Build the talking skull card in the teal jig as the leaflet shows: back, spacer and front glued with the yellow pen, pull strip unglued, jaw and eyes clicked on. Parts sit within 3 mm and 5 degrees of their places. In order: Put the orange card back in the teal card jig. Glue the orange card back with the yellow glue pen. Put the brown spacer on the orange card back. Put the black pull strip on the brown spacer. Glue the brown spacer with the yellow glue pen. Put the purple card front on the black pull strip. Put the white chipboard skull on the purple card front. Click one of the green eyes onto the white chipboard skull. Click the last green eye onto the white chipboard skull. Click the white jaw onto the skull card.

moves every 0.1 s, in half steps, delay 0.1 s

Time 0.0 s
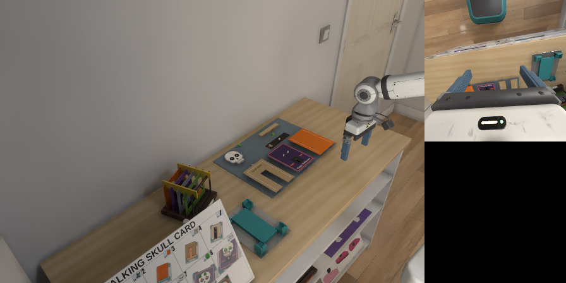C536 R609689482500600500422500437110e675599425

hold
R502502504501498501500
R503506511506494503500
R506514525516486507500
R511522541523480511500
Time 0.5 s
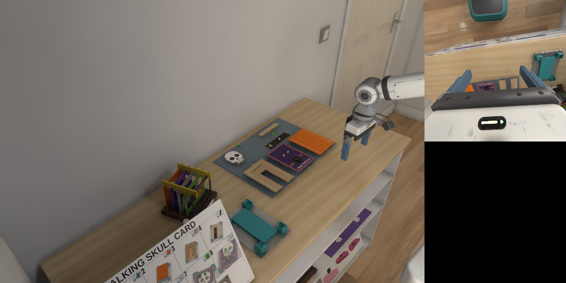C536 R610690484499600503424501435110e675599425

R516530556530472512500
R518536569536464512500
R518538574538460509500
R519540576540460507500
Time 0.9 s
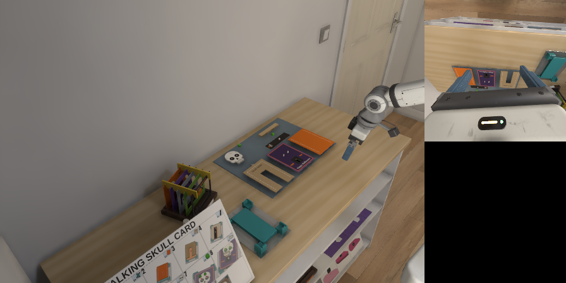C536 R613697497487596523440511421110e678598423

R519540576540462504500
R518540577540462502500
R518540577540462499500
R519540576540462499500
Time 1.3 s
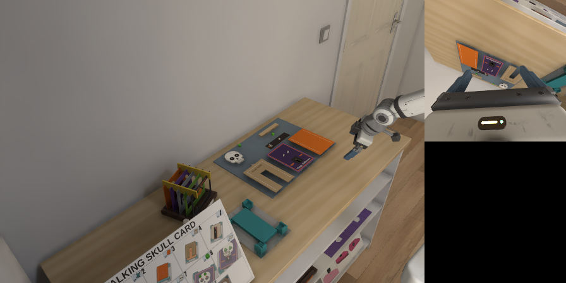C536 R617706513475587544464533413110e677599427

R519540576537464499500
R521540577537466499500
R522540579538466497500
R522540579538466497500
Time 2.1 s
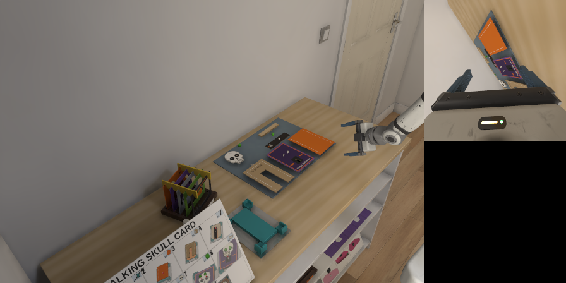C536 R624723544449557565505577437110e670609458

R518540574544476503500
R518538569543478504500
R516532559540482504500
R514526549537486505500
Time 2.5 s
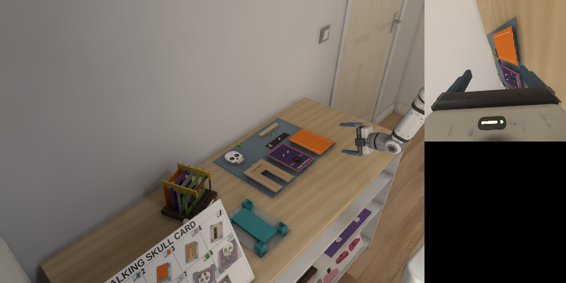C536 R628731560437534569511593464110e672623481

R511522541531490505500
R508518532526492505500
R508512524519496504500
R506508514513498501500
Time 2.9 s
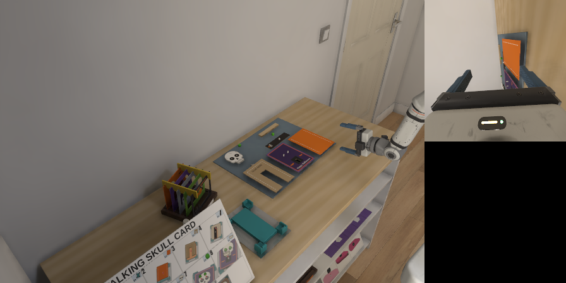C536 R630736568431517570510598486110e675637494

R502504507507498501500
hold
hold
hold
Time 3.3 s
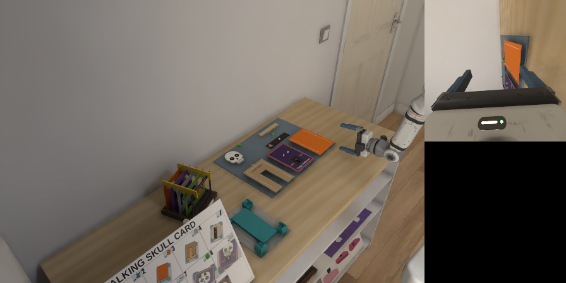C536 R630737569430514570510599490110e676641497

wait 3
R487512502
R472524504
R462530508500502500500
R461526510
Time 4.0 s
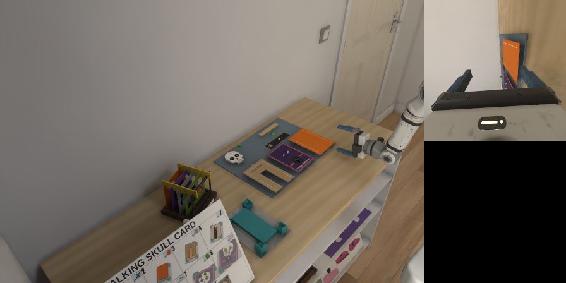C536 R627740570430514570510599490110e674643498

R465518514
R471512516
R478504518
R483502515
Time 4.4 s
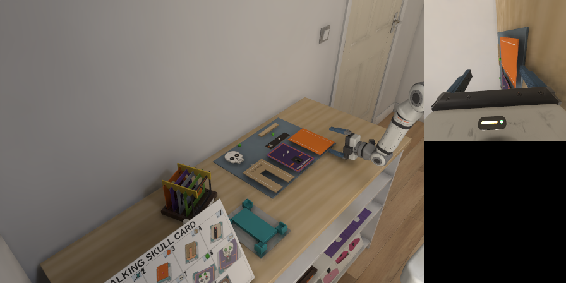C536 R620743573430514571510599490110e668648500

R486500515
R488500513
hold
hold
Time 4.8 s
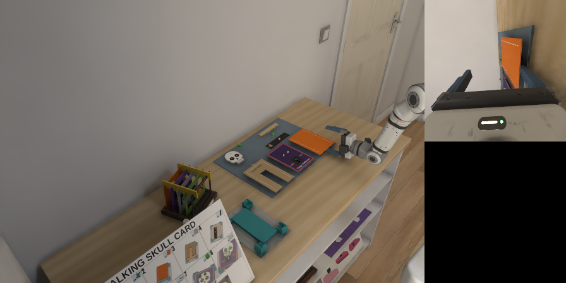C536 R617744576431514571510599490110e666649500

R500498500
hold
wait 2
R501500499499500499484
R501500499497500497469
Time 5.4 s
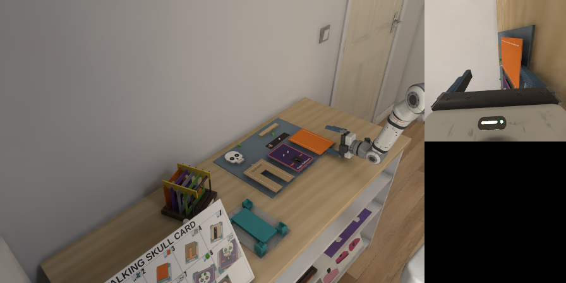C536 R617744576431514571510599490110e666649500

R500498500496500496500
R500498500496500496460
R500500500496500496464
R500500500496500496460
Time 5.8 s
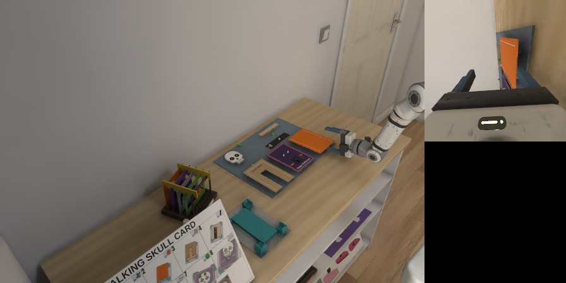C536 R617743576431517570512598488089e666648499

R500500500496500496467
R500498500496500496460
R500500500496500496500
R500500500496500496462
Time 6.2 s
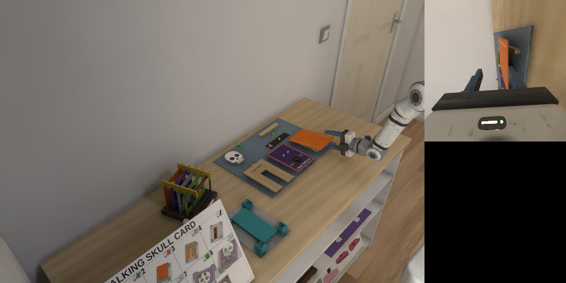C536 R617743576432522570515598484053e666646498

R501500499496500496500
R500498497496500496465
R500498500496500496500
R499498501496500496500
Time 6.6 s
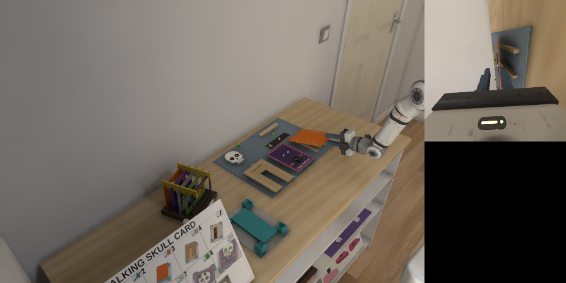C536 R617744576432526569518597481017e666644497

R500500500496500496500
R501500499496500496500
hold
hold
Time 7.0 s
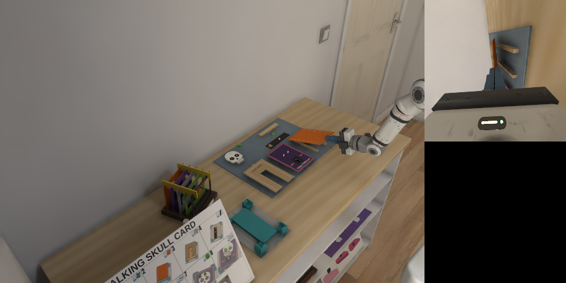C536 R617744576433530568521595478001e666642496

hold
R497476497
R493454487
R481440465
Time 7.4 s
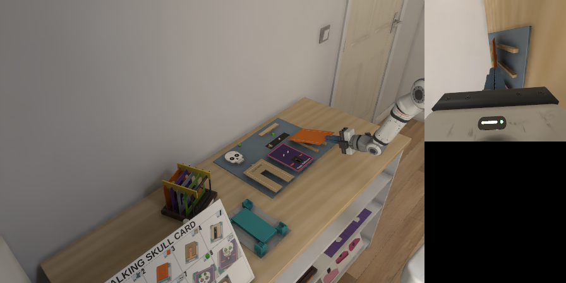C536 R617742576433531568521595478001e666641495

R469446440
R457464421
R451486409501500501500
R446498405
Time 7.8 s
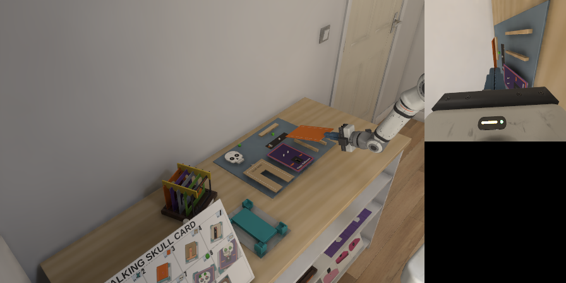C536 R611732564433531568521595478001e663630485

R446502405501500501500
R446502403
R446502403501500501500
R448502404
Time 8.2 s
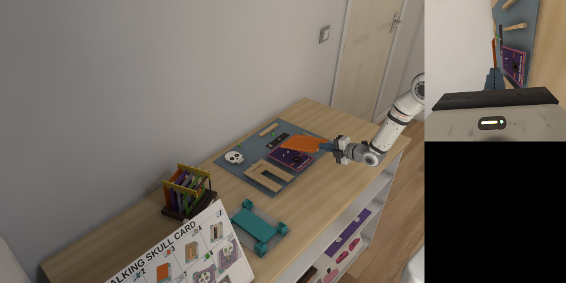C536 R600732544433530568521595479001e653626477

R448502404
R446502403501500501500
R446502403
R446502403
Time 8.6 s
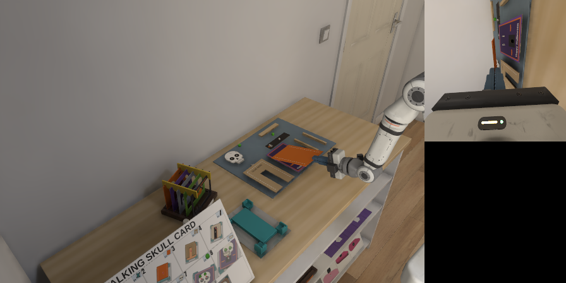C536 R589732524434529569520596479001e642625467

R448502404501500501500
R446502403
R446502403
R446500403
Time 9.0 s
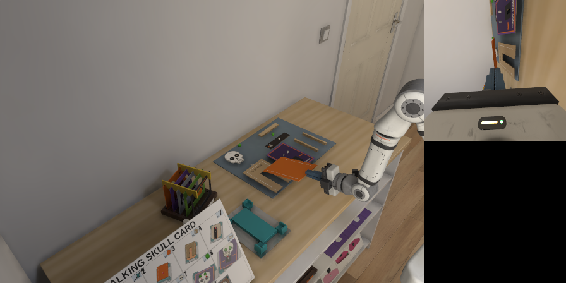C536 R577733503434528569519596480001e629625454

R448502404501500501500
R448502404
R446502403
R446502403
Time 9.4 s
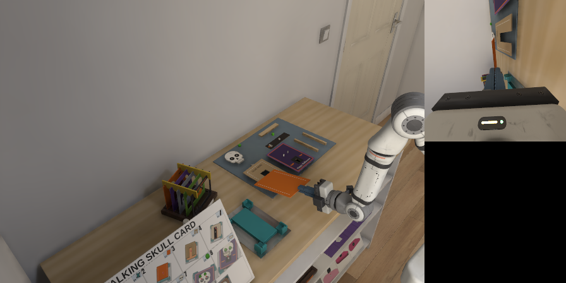C536 R566733483434527570519596481001e620626437

R448504404501500501500
R451502409
R457500418
R467500436
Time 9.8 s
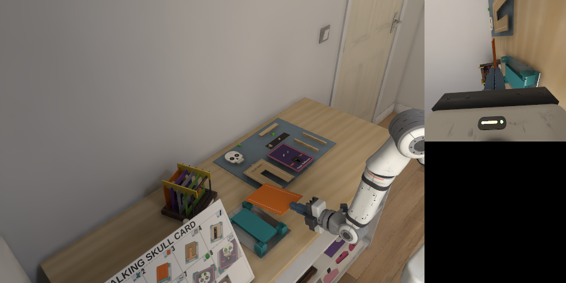C536 R555734463434526570518597481001e615628420

R473502453
R478502462
R481500465
R487498476500500503500
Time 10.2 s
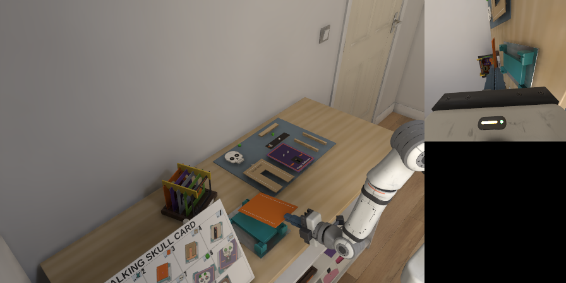C536 R549734452434526570518597481001e613629412

hold
R500500500500500500500
hold
hold
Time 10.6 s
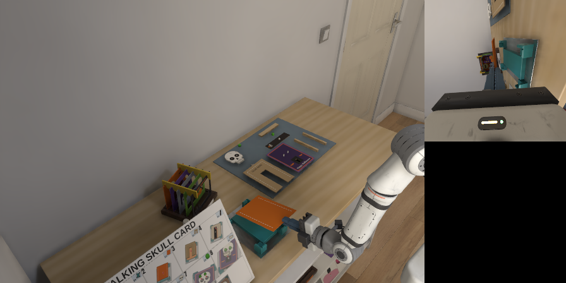C536 R547734449434526570517597481001e613630410

hold
hold
R486506500
R470512499
R462518500
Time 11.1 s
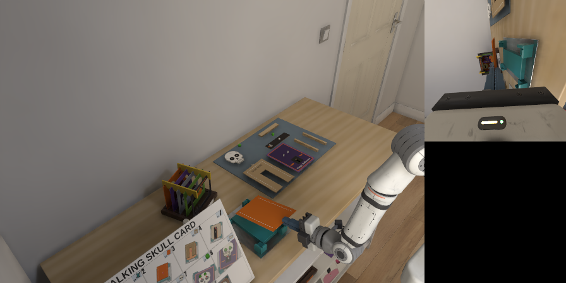C536 R547734448434526570518597481001e612630410

R465520500
R472522501
R479522502
R487520505
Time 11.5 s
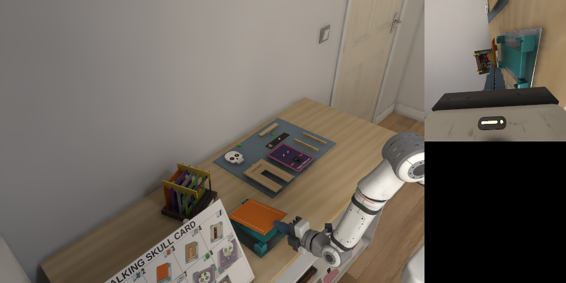C536 R539739448434526570518597481001e608635410

R494518503
R497516503
R497514503500500500512
R497508503
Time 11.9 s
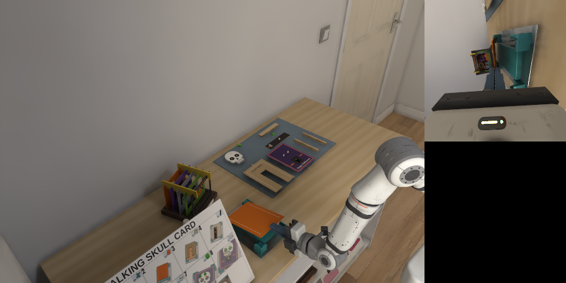C536 R537743449434526570518597481001e605639410

hold
hold
R500500500500500500514
hold
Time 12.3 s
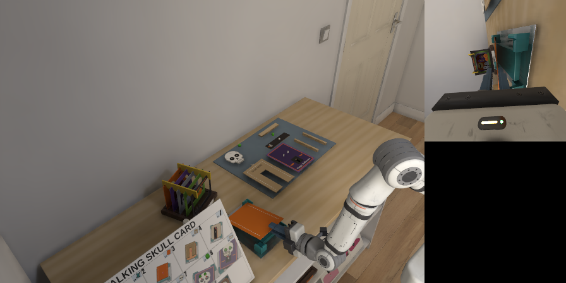C536 R537744450434526570518597481013e604640410

R499500501
hold
R500498500500500500513
R500498500
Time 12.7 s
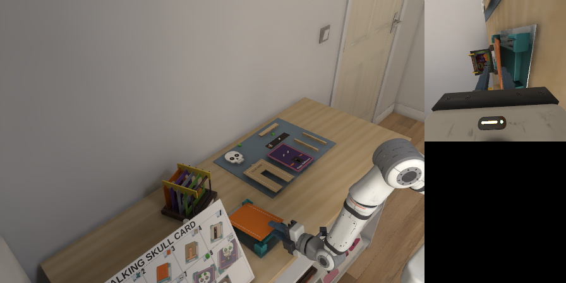C536 R537744450434526570518597481027e604640410

R499500501500500500517
hold
R497500503500500500518
hold
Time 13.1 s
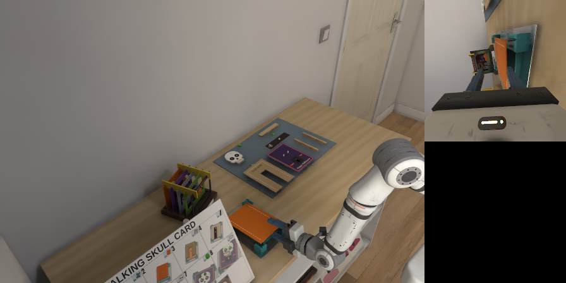C536 R536744450434526570518597481053e604640411

R497498503500500500518
hold
R497500503500500500517
hold
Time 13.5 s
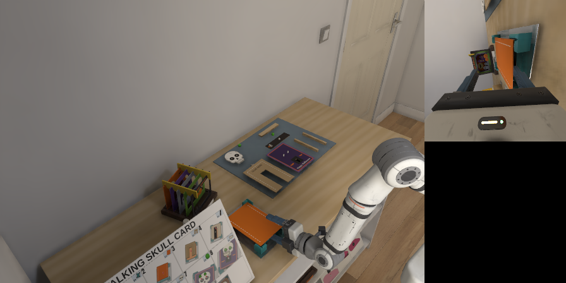C536 R536744451434526570518597481080e604640411

R497500503500500500518
hold
R497500503
hold
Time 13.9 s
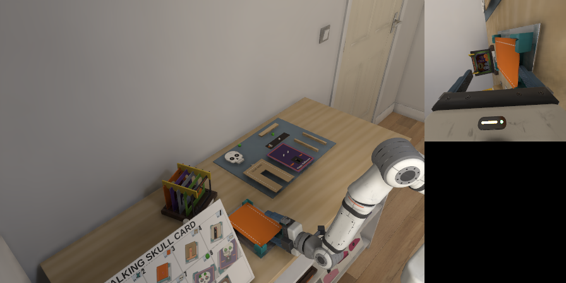C536 R535744451434526570518597481107e604641411

hold
hold
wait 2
R511498491
R522498480
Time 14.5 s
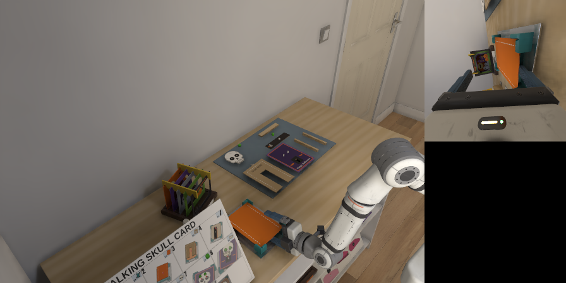C536 R535744451434526570518597481107e604641412

R525498474
R519500477
R512496487494500500500
R504488496487498499500
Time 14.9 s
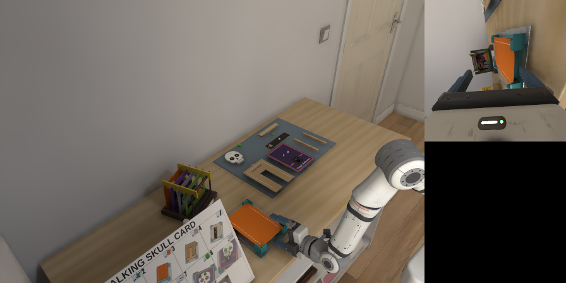C536 R540744447434526570518597481107e605640408

R500476500476496499500
R499468499465494500460
R496460496456492500460
R496456496453490497460
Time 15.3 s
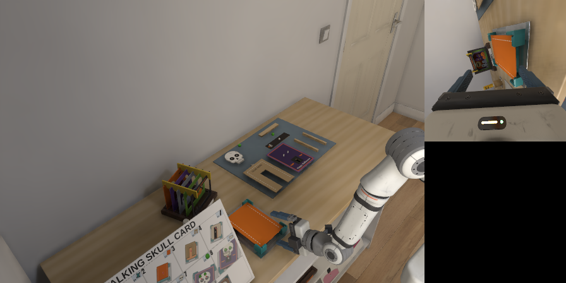C536 R540740446432537563519592466104e612631411

R496456496453490494460
R494458495455492493460
R494460492457492493500
R493462493459492491500
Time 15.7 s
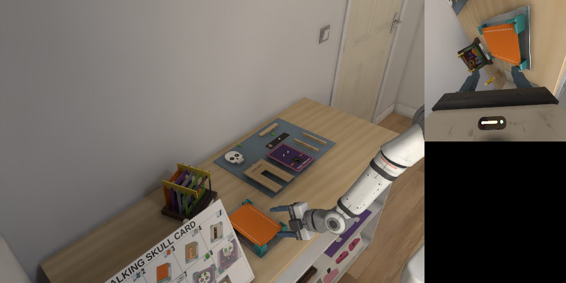C536 R539731445430557543524575439068e627617418

R491464492461492488500
R491466492466490487500
R490468488468490484500
R488470486471490481500
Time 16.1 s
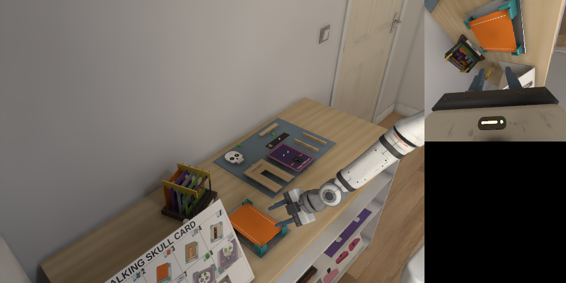C536 R537723443433571521533554422046e636611422

R487472488474490478500
R487474488477490475500
R487474488479490472500
R485478483482490472500
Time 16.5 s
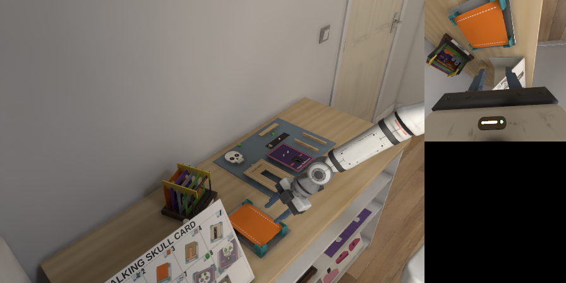C536 R535717441444583502545532417046e638610425

R485482483486490471500
R485484483489490471500
R488486486492492473500
R490488488495494476500
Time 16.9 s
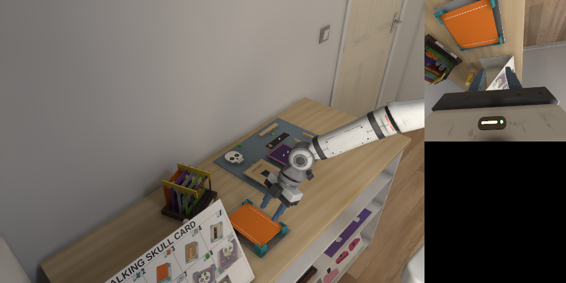C536 R531713437463592489556512418046e633614427

R491492489498494482500
R491494492500496486500
R494496495498498490500
R498498496500498494500
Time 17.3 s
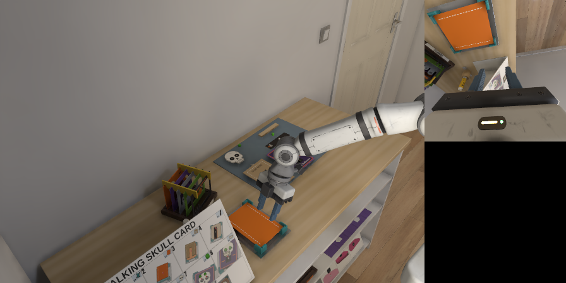C536 R529711435477596486560502420046e627618427

R500498497500498497500
R499498499
hold
hold
